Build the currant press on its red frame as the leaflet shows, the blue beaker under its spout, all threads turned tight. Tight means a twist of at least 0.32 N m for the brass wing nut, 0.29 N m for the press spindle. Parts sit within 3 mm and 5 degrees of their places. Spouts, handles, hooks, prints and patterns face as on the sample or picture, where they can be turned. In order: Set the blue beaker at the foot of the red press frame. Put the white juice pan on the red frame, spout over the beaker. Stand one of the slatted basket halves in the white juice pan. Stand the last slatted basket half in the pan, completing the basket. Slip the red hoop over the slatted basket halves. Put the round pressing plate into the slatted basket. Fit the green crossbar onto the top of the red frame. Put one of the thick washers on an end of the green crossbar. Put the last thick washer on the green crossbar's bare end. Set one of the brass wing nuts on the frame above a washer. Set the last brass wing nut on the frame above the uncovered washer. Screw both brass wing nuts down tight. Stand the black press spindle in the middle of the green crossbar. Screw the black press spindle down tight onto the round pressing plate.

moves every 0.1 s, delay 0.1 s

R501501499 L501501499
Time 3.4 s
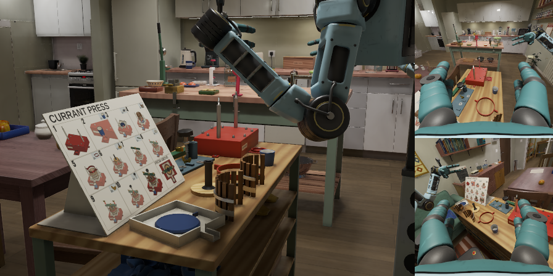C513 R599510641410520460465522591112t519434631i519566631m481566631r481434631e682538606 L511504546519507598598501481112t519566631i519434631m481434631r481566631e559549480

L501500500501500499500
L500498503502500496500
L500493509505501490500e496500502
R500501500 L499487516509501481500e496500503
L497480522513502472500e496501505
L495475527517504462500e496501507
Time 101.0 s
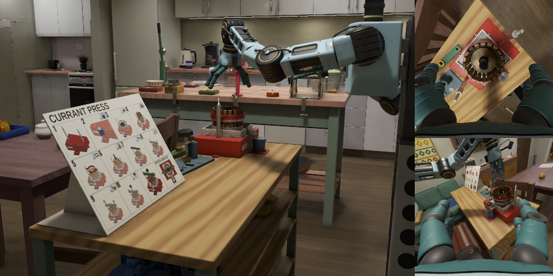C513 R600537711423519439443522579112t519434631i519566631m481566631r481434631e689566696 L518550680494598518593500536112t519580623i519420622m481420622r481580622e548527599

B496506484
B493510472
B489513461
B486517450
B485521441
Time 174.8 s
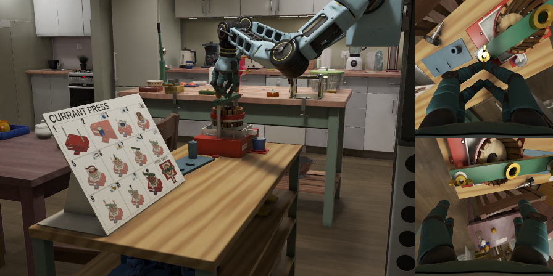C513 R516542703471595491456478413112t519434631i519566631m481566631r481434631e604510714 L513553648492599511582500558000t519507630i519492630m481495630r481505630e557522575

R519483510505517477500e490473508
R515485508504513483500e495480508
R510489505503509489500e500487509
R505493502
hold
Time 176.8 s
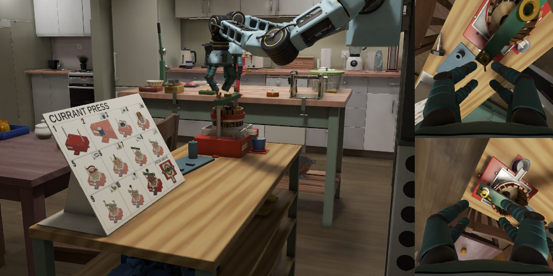C513 R523542704496600501525502403050t519469631i519535631m481535631r481465631e597499714 L510549650500600500595500530022t519520631i519481631m481481631r481519631e551512582

R503513492500457497500t500505500i500488500m500488500r500512500
R503513493500466497500t500506500i500494500m500494500r500506500
R502514494500476497500i500494500m500494500r500506500
R501514495500487499500t500505499i500494498m500494498r500506498
R500516496500494499500t500511496i500483494m500483494r500517494
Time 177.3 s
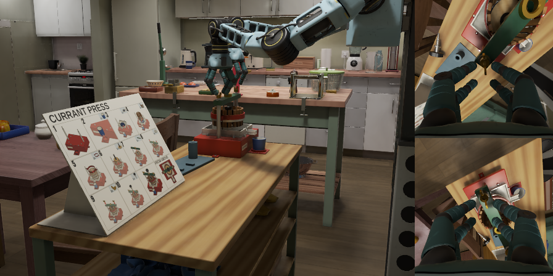C513 R524547701500600500572500431026t519480631i519522631m481522631r481478631e596499714 L510551650500600500596500529023t519520631i519480631m481480631r481519631e552512583

R500514497t500501500i500498500m500498500r500502500
R500509498t500497501
hold
Ri500504501m500504501r500496501
hold
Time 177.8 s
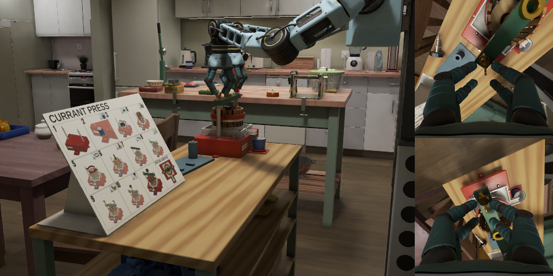C513 R524551701500600500575500433022t519481631i519518631m481518631r481482631e596500713 L510551651500600500596500529023t519520631i519480631m481480631r481519631e552512583

hold
hold
hold
R500501497 L501500497
R500501496
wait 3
R498502503500523500500t500501500i500499500m500499500r500501500 L498503498500523500500i500502499m500502499r500498499
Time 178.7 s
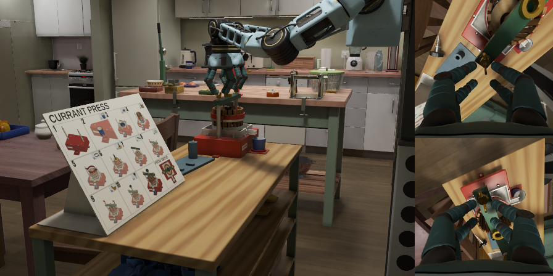C513 R524551701500600500574500433023t519480631i519520631m481520631r481480631e596500712 L510551650500600500596500529023t519520631i519480631m481480631r481519631e552512583

R496503507500547501500t500506498i500491497m500491497r500509497 L495505498501546500500t500495499i500510497m500509497r500491497
R495503509500564500500t500502500i500497500m500497500r500503500 L492505499501562500500t500497500i500502500m500502500r500498500
R497503509500567500500t500506498i500490497m500490497r500510497 L491503500501566500500t500494498i500510497m500510497r500490497
R499502509500568500500t500498501i500502501m500502501r500498501e510504510 L491501502500567500500t500501501i500498501m500498501r500502501
R501501509500568500500t500499501 L493500503500568500500t500501501i500497501r500503501
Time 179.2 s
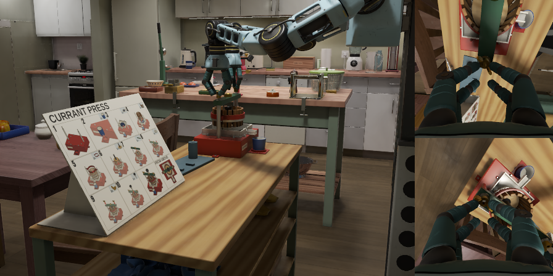C513 R523552704500600500518500402014t519484630i519515630m481514630r481486630e596502711 L507552651500600500594500465014t519516630i519486630m481485630r481514630e549509582

R503501509500568500500i500504502 L495501505500568500500
R505502508500568500500t500499501 L497501507500567499500
R507502506500568500500 L499501507500567499500
R509502505500568500500 L501500508501567500500
R510501503500568499500 L503501507501567500500
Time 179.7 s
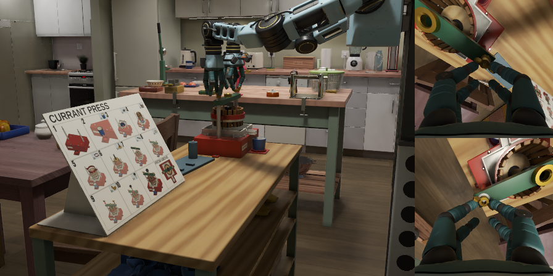C513 R525552708500600500423500436019t518482632i519517631m481516631r481484631e598505711 L504552654501600499517499401017t519517631i519483631m481484631r481517631e547502586

R511501500500568499500 L505501507501567500500
R511502498500568499500t500501500 L507501506500568500500
R510502496501568500500t500501499 L509501505500568500500
R509501494501568500500i500500499e515514504 L510501503500567500500e504486522
R508501492500568499500e514514502 L511500502501563500500i500501500
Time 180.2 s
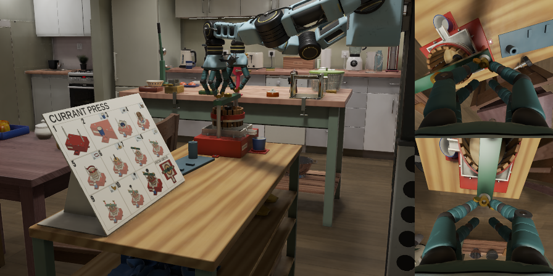C513 R529552709500600500406500535019t518482632i519518632m481517631r481483631e602511710 L506552658500600499423500436018t519517631i519482631m481483631r481517631e546499589

R507501490500568499500e512514499 L508500500501544500500
R506502489500568499500i500499500e510514495
R503501488500568500500i500499500 L503501498500507499500
R502501489500561500500t501502500 L502501497500498500500
R501501495500526500500 L499500497500481500500i500502499
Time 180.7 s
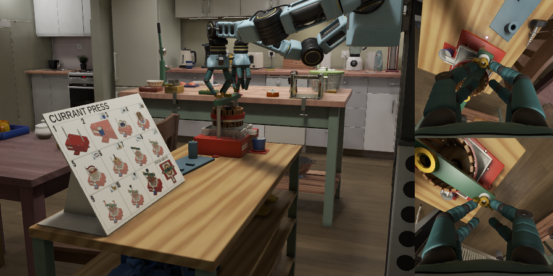C513 R532552705500600500484500599019t518482631i519518631m481517631r481483631e604517705 L508552660500600499400500491019t519517631i519482631m481483631r481517631e545498587

R500500501501484500500i500498500 L496499495501461500500t499501500
R499497506501450500500 L494497494501444500500
R498494509500435500500i500499500 L494494491500434500500
R495491508500430500500t500499500 L495491489500430500500i500500501
R493490507500428500500t499499500 L496491487500428500500t501499500
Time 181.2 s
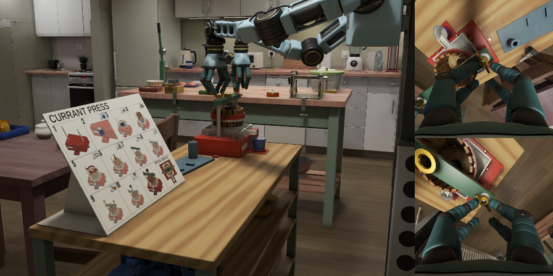C513 R532551706500600500464500593016t519484631i519516631m481517631r481483631e604516706 L505551659500600499423500436018t518518631i519484631m481483631r481517631e546498588

R491491505500428500500 L498492486501428500500i500499500
R490493503500428499500 L501494486501428500500
R489496501500428499500 L503496486501428500500e505501512
R489498498500428500500 L505498487500428500500e506502512
R489500496500428500500 L507500488501428499500e506504513
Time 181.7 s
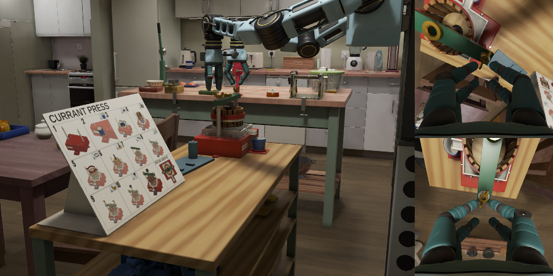C513 R528547709500600500400500509017t518483631i519516631m481517631r481483631e600508711 L504547654500600500523500403018t519517631i519483631m481483631r481517631e546501585

R490501494500428500500 L509501490501428499500
R491501492500428500500 L511502492501428500500
R493502489500428500500 L512503493500428500500
R496504488500428500500 L513505496500428499500
R498507487500428500500 L513508499500428499500
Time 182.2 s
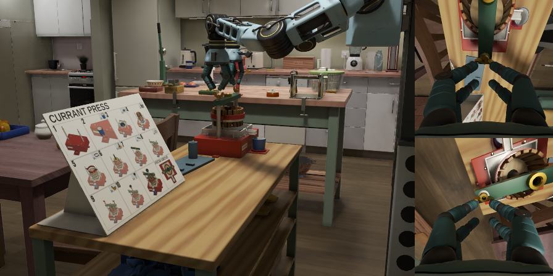C513 R524547707500600500448500414017t518483631i519516631m481517631r481483631e597502712 L507547651500600500598500478018t519517631i519483631m481483631r481517631e549508582

R500510487500428500500 L513512502500428500500
R502513488500436500500 L511513503500436500500e514505527
R501512495500477500500 L505512500500477500500
R499508502500524500500e509503510 L498508496500523500500
R498504507500557500500e509503509 L492505493500556500500
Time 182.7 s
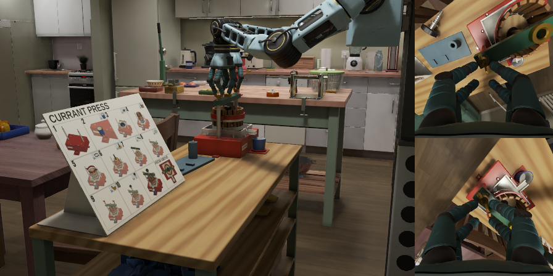C513 R523551703500600500539501408017t518483631i519516631m481517631r481483631e596501712 L512551652500600500575500566018t519517631i519483631m481483631r481517631e554515585

R500502509499568500500 L489502493501568500500
R503502509499570500500 L490501496501570499500
R505501509500570500500 L490501499501570500500
R507501507500570499500 L491501502500570500500i500501500
R509501506500570499500t501500500 L492501503500570500500
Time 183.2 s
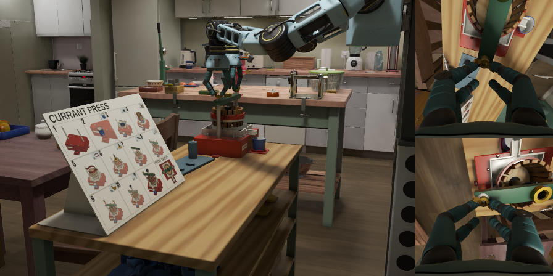C513 R524552707500600500446500416018t518483631i519517631m481517631r481483631e598503712 L507552651500600500597500476018t519517631i519482631m481483631r481517631e549509582

R510501503500571500500 L494500505500570500500t499500500
R511501502500571500500 L496500506501571500500
R511501499500571500500 L498500507501571500500
R511501496500570499500e516513507 L500501507500570500500
R510501494500570499500 L502501507500570500500
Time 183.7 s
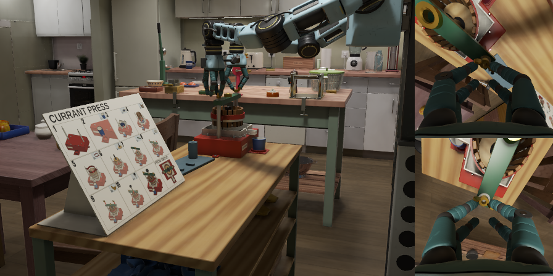C513 R528552709499600500400499509018t519483631i519517631m481517631r481483631e601510711 L504552654500600500523500403018t519517631i519483631m481483631r481517631e547503585

R509501492500570499500i500500499 L504500508500570500500i500501500
R508502490500570499500 L507500507500571500500
R506501489500570499500 L509500505500571500500
R503501488500571499500t500501500 L511501504501570500500
R501501488501567499500i500499500 L511501502501566500500
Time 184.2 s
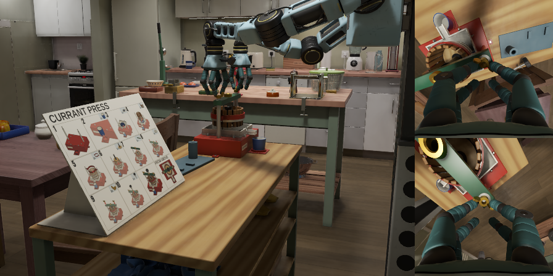C513 R532552706500600499462501592019t519483631i519518631m481517631r481483631e604516707 L506552658500600499425499434018t518517631i519483631m481483631r481517631e546499589

R501502491501546500500 L509501500501546500500
R500501494501523500500 L505501498500523500500
Lt500500499
L502501498500501499500
hold
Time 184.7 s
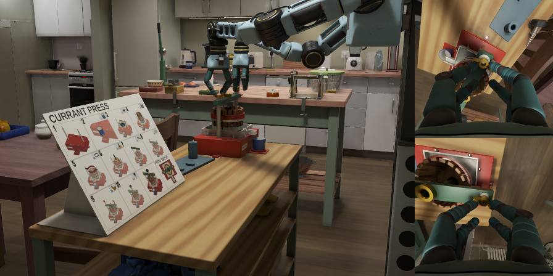C513 R532552703500600500524500597019t519483631i519518631m481517631r481483631e603519701 L508552659500600499400500491018t518517631i519482631m481483631r481517631e546499588

Rt500501499
Ri500498500
R500501499500497500500 L502500497500497500500i500503499m500501500r500498500
R501501502500481500500 L499500497501481500500t500497499i500508497m500506498r500493498e506490524
R501500505500461500500i500498500 L496499496501462501500t500494498i500512496m500511496r500489496
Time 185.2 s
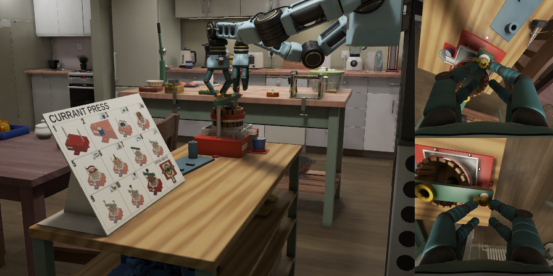C513 R532552704500600500521500598018t519483631i519517631m481517631r481483631e603519701 L508552660500600499401500488018t519517630i519483631m481484631r481516631e546499588

R499497507500444500500 L494496494501444501500i500511496r500490496
R497494508500434500500i500501500e506483532 L494493491500434500500t500496499i500506498m500506498r500495498
R495491508500430500500t500499500i500501500 L495491489500430499500t500505502i500491503m500491503r500509503
R493490507500428500500 L496491487500428500500
R491491505499428499500t500499501 L498492486500428500500t500505502
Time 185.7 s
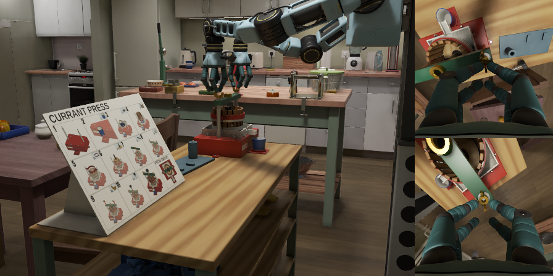C513 R531550708500600501436499577017t519483630i519517631m481517631r481483631e603514709 L505550658500600499448500415008t519514630i519490629m481489629r481511629e546498588

R490493503500428499500 L500494486501428500500
R489496501500428500500 L503497486501428500500e505501512
R489498499500428500500 L505499487500428500500e505500512
R489500496499428500500 L508500488500428500500e506503513
R490500493500428500500 L509500490500428500500
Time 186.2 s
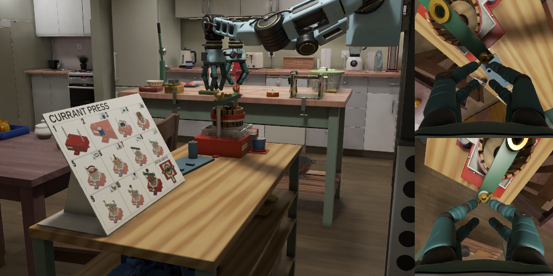C513 R526547709500600500403500476018t519483631i519517631m481517631r481483631e600506712 L505547653500600499554499416018t519517631i519483631m481483631r481517631e546502584

R492501491500428500500 L511502492501428500500
R493502489500428500500 L512503494501428499500
R495504488500428500500 L513505496501428499500
R497507487500428500500 L513507499501428500500
R500511487500428500500 L512511502500428500500
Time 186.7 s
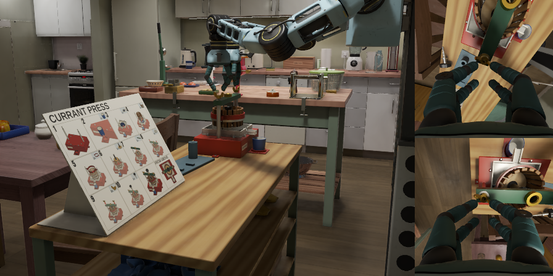C513 R523548705500600500479500402018t519483631i519517631m481517631r481483631e596501712 L509548651501600500599499511018t519517631i519483631m481483631r481517631e549509583

R502513489500436500500 L510514503500436500500
R501512495500477500500 L505512500500477500500
R499508502500524500500 L499508496500523500500
R499505507500557500500 L493505493500556500500
R500502509500568500500e511505511 L490503493500568500500e488476511
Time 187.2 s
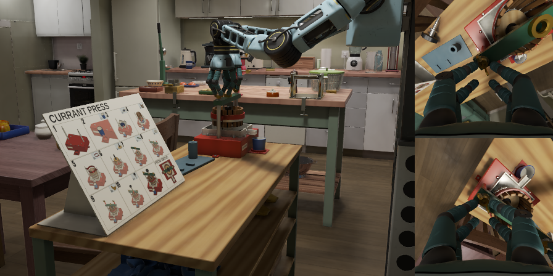C513 R523552704500600500518500402018t519483631i519517631m481517631r481483631e596501711 L511552651500600500587500549018t519517631i519483631m481483631r481517631e554514585

R502501509500570500500e512505513 L489501496500570500500
R505501509500570500500 L490500499500570500500
R507501507500570500500 L491500502500570499500
R509501506500571500500t500501499 L492501503500570499500t500499500
R510501504500571500500 L494501505501570499500
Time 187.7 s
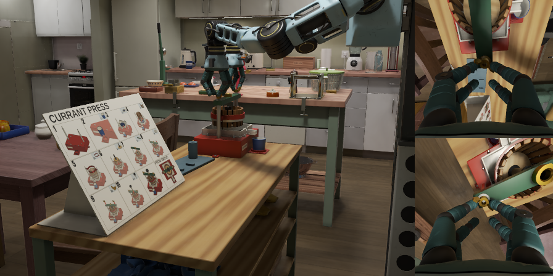C513 R525553708500600500422500437019t519482632i519517631m481517631r481483631e598504712 L506552651500600499584499446019t519518631i519483631m481483631r481517631e548507583

R511501502500571500500t500501499 L496501506501570500500
R511501499500570500500t500501500 L498501507501571500500
R511501496500570499500 L500500508500571500500
R510501494500570499500 L503500508500570500500i500501500
R509501492500570500500t500502500 L505500508500570500500t499499499
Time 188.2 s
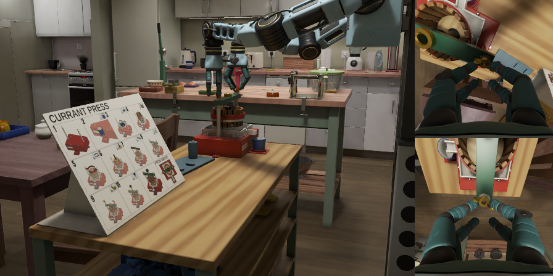C513 R529553709500600500409500540019t518483631i519518631m481517631r481483631e602510711 L504552655500600499491499400019t519517631i519482631m481483631r481517631e546502586

R508501490500571500500 L507501507501570500500
R506501488500571500500i500499500 L509501505501571500500t499498499
R503501488500571499500e508512494 L510501504500570500500e505486523
R502501489500563499500 L510500502500563500500
R501501494500527500500i500498499 L505499499500527500500t500499500
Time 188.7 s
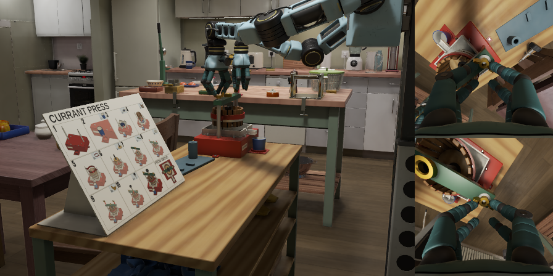C513 R532553705500600500494500600018t518483631i519518631m481517631r481483631e604518705 L507553659499600499408499462018t518517631i519483631m481483631r481517631e546499588

R500500501500484500500t501501499 L500499497501485499500
R499497507501450500500 L496496494501451499500
R498494509500435500500 L495494492500435500500
R495491508500430500500t500499500i500500501 L495492489500429500500t500501500
R493490506500429500500i500501500 L495491487500428500500
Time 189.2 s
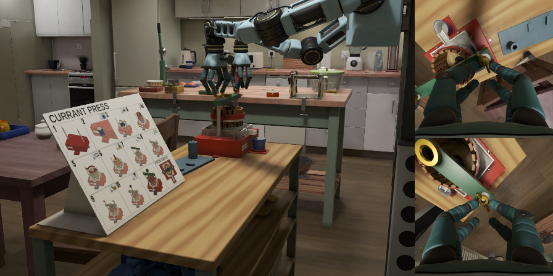C513 R532551707500600500454500589016t519484630i519516631m481517631r481483631e604516707 L505551658500600499430499428017t518516631i519483631m481483631r481517631e546498588

R491491504500428500500 L498492486501428500500
R490493503500428500500 L500494486501428500500e504496514
R489496501500428500500 L503496486500428500500
R489498499500428500500 L505498487500428500500
R489500496500428500500 L508500488500428499500
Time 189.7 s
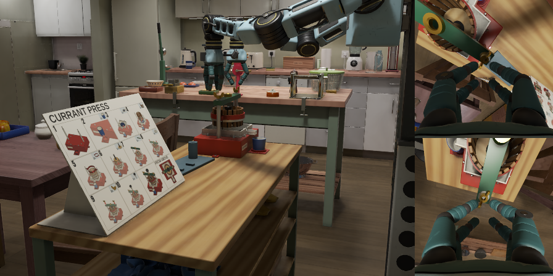C513 R527548709500600500400500498018t519483631i519517631m481517631r481483631e600507712 L504547653500600499534499406017t518517631i519483631m481483631r481517631e546501585

R490500493500428500500 L509501490501428500500
R492501491500428500500 L511502492501428500500
R493502489500428500500 L512503494501428500500
R495504488500428500500 L513505496501428499500
R497507487500428500500 L513508499500428499500e513507524
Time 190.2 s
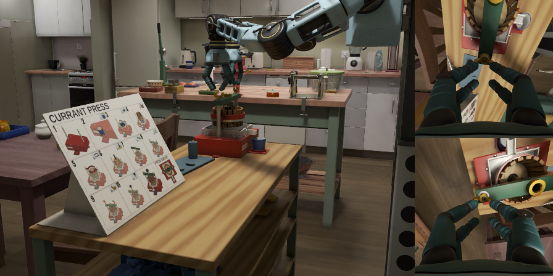C513 R523548706500600500458500409018t519483631i519517631m481517631r481483631e597502712 L508547651500600500599500489017t518517631i519483631m481483631r481517631e549508582

R500511487500428500500 L512511501500428499500
R502513488500432500500 L510513503500432500500
R503510491500453500500 L508510502500453500500
R502505495500476500500 L505506500500476500500
hold
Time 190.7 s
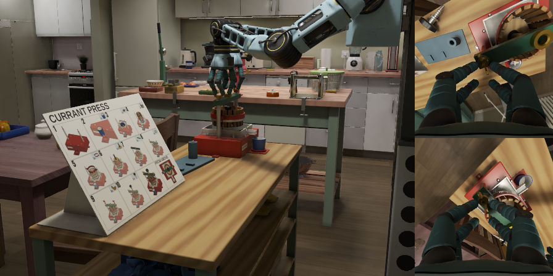C513 R524552702500600500549500413018t519483631i519517631m481517631r481483631e596501712 L512551652501600500567500575017t518517631i519483631m481483631r481517631e554515585

R500501498
hold
R499501499500505500500 L500501498500504500500
R498502503500525500500e508500511 L498502496500524500500
R498504506500548500500 L495504494500547500500
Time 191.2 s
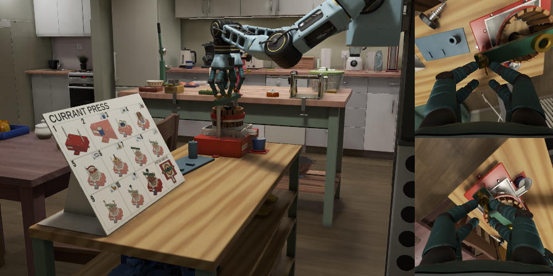C513 R523552702500600500549500413018t519483631i519517631m481517631r481483631e596501712 L512552652500600500567500574017t518517631i519483631m481483631r481517631e555515586

R498503509500563500500 L492504492500564500500
R500502509500569500500 L490502494501569499500
R502501509500570500500 L490501496501570499500
R505501508500570500500 L490500499501570499500
R507502507500570500500 L491501502500570500500
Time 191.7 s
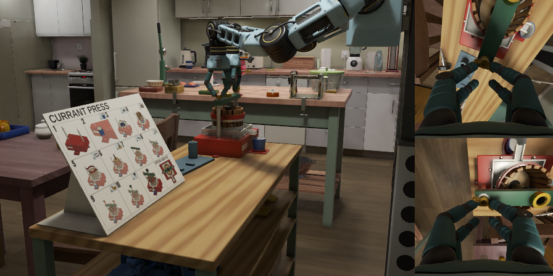C513 R523553707500600500455500411019t519483631i519517631m481517631r481483631e597503711 L508553650501600500599499486018t518517631i519483631m481483631r481517631e550510583

R509501506500570499500t500501500 L492501503500570500500
R510501503500571499500i500499501e516510512 L494501505501570500500t500499500i500499500
R511501501500571500500 L496501506501571500500
R511501499500571500500 L498501507501571500500
R511502497500570500500t500501500 L500501508500570500500
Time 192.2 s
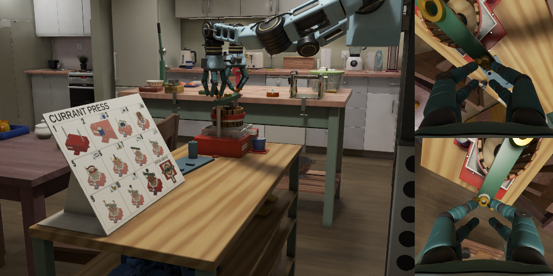C513 R528553709500600500400500499018t519483631i519517632m481517631r481483631e600507712 L504553654500600499534499406018t519517631i519483631m481483631r481517631e547504585

R510502494500570499500 L503501508500570500500
R509502492500570499500 L505500508500570500500
R507502490500571499500 L507500507500570500500e505482527
R505501489500571500500i500499499 L509500506500570500500i500501499
R503501488500570500500t500501500 L510501504501570500500t500499500
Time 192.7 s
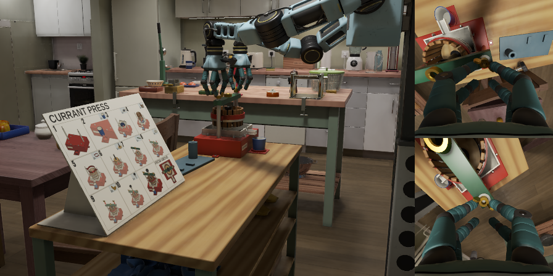C513 R532553707500600500453500588018t519483631i519517632m481517631r481483631e603514709 L505553658500600499432499426019t519517631i519482631m481483631r481517631e546499588

R502502488500563499500 L510501502501563499500
R500501494500527499500 L505500499501527499500i500501500
R500500501501485500500 L499499497500485500500
R499497507501450500500 L495496494500451500500t499500501
R498494509500435500500e507483531 L495494492500436500500
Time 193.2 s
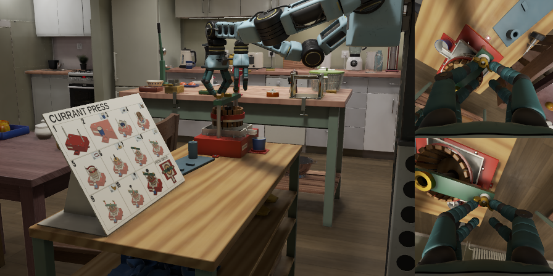C513 R532553705500600500495500600018t518483631i519517631m481517631r481483631e604518704 L507552659500600500407500462017t519516631i519483631m481483631r481517631e546498588

R495491508500430500500e505480531 L495492489500430500500t500501500
R493490507500429500500 L496491487501428500500
R491491505500428500500 L498492485501428500500
R490493503500428500500t500499500 L501494485501428500500e503497512
R489496501500428500500 L503497486500428499500
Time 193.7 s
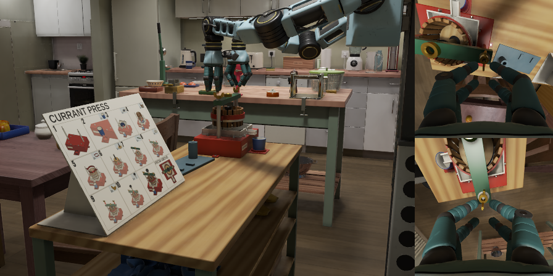C513 R529549709500600500409500542017t518484631i519517631m481517631r481483631e602510712 L504548655500600500490500401018t519517631i519483631m481483631r481517631e546500586

R489498498500428500500 L505498487500428500500
R489499496500428500500 L507500489500428500500
R490500493500428500500 L509501490501428500500
R491501491500428500500 L511502492501427500500
R493502489500428499500 L512502493501428499500
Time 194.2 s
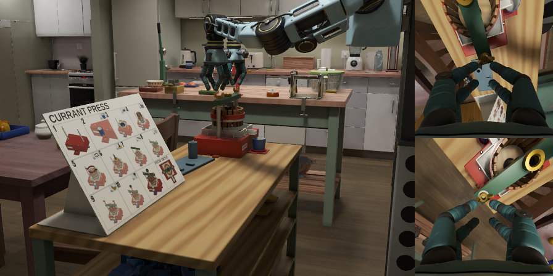C513 R525548708500600500423500437018t518483631i519517631m481517631r481483631e598503713 L506547651500600500585500447018t519517631i519483631m481483631r481517631e547504583

R495504488500428500500 L513505497500428499500
R498507488500428500500 L513508499500428499500
R501511487500428500500 L513511502500428500500
R502513489500436500500 L510513503500436500500e514505526
R501511495500477500500 L505512500500477500500e506496521
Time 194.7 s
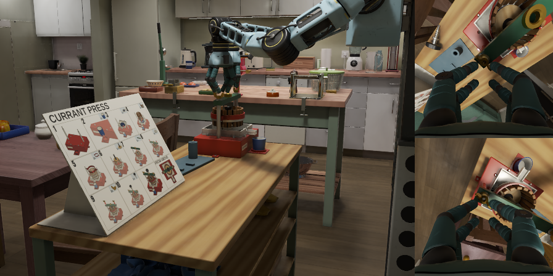C513 R523550704500600500523500403018t518483631i519517631m481517631r481483631e596500712 L511550651501600500585500553018t519517631i519483631m481483631r481517631e552513584

R499508502500523500500 L498509495500523500500
R498504507500556500500 L492504493500556500500
R500503509500568500500 L490502494501568500500
R502501509500570500500e512506512 L490501496501570500500
R505501509500571500500i500501500e514507514 L491501499501570500500
